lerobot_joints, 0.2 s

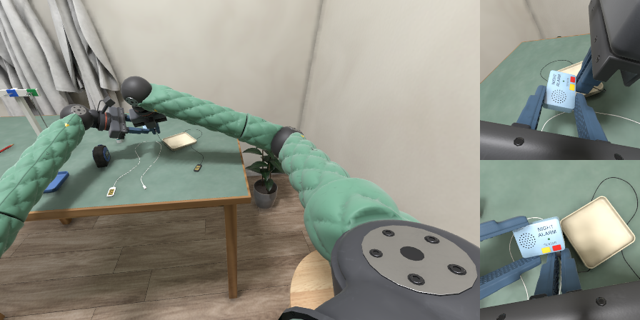R joints 71 45 -57 100 -133 103 62, 893 -325 92, 43 -27 -86, -39 -91 9, 6. L joints 70 0 -53 59 -76 64 -88, 934 -301 104, -10 -92 -39, -81 30 -50, 39. Torso joints 479. Camera 130 -64 456, 61 -56 -56, -68 -73 1
{"right_j1.pos": 70.5, "right_j2.pos": 44.6, "right_j3.pos": -57.1, "right_j4.pos": 100.4, "right_j5.pos": -132.8, "right_j6.pos": 103.5, "right_j7.pos": 62.1, "right_grip.pos": 5, "left_j1.pos": 69.8, "left_j2.pos": 0.4, "left_j3.pos": -52.6, "left_j4.pos": 59.2, "left_j5.pos": -76.0, "left_j6.pos": 64.0, "left_j7.pos": -88.0, "left_grip.pos": 35, "t1.pos": 478.7}

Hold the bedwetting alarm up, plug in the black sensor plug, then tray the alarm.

{"right_j1.pos": 70.2, "right_j2.pos": 44.8, "right_j3.pos": -57.1, "right_j4.pos": 101.0, "right_j5.pos": -133.0, "right_j6.pos": 103.4, "right_j7.pos": 62.5, "right_grip.pos": 0, "left_j1.pos": 69.9, "left_j2.pos": 0.3, "left_j3.pos": -52.7, "left_j4.pos": 59.0, "left_j5.pos": -75.8, "left_j6.pos": 64.4, "left_j7.pos": -88.2, "left_grip.pos": 27, "t1.pos": 478.7}
